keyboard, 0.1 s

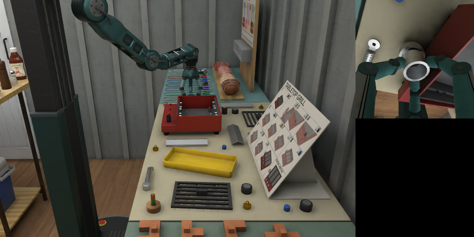R 54 542 1583, 0 98 -19, -1 -19 -98, 38, tips 0 -26 152, 25 14 152, -23 14 152. Base. Camera 627, -1 39 92, 100 3 0

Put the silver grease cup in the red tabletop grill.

> f3 x15
